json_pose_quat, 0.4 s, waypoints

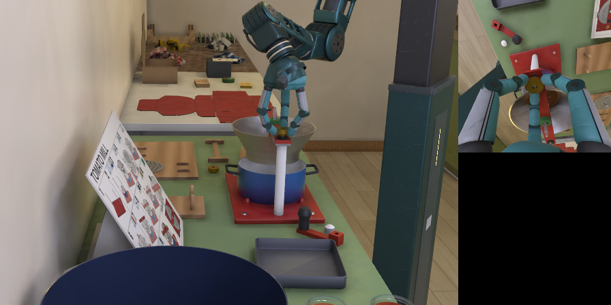R 74 404 982, 0 0 -100, 99 -11 0, 28, tips 0 -21 153, 19 11 152, -20 12 153. Base. Camera -557 1666 1356, 50 -82 -30, -85 -53 2
{"arm": {"position": [0.074, 0.404, 0.982], "rotation": [0.001, -0.745, -0.667, 0.002], "gripper": 0.028, "thumb": [0.000, -0.021, 0.153], "index": [0.019, 0.011, 0.152], "middle": [-0.020, 0.012, 0.153]}, "base": [0.000, 0.000, 0.000]}

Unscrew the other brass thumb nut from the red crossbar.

{"arm": {"position": [0.074, 0.404, 0.980], "rotation": [0.000, -0.939, -0.343, 0.003], "gripper": 0.036, "thumb": [0.000, -0.026, 0.152], "index": [0.022, 0.013, 0.151], "middle": [-0.024, 0.014, 0.152]}}
